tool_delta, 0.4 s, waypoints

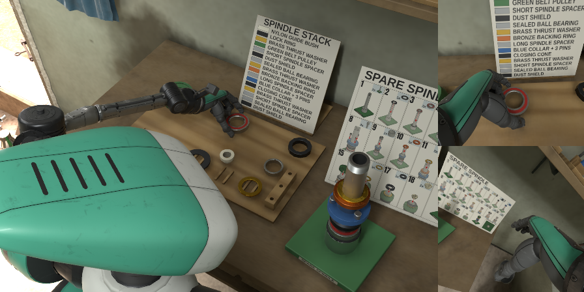R 430 645 445, 1 100 2, 59 -2 81, 96, tips 15 -12 123, 21 106 124, 4 106 125, -13 107 122, -28 104 102. L -5 1026 1016, 54 82 -17, -32 1 -95, 52, tips 15 -1 125, 15 -92 126, 6 -43 74, -10 -41 66, -21 -39 59. Base. Camera 1050, -4 74 67, 100 5 0

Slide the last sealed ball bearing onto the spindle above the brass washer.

R500500500 L500500500500500500475t500487500i500505500m500500500r500500499l500500500 B500500500
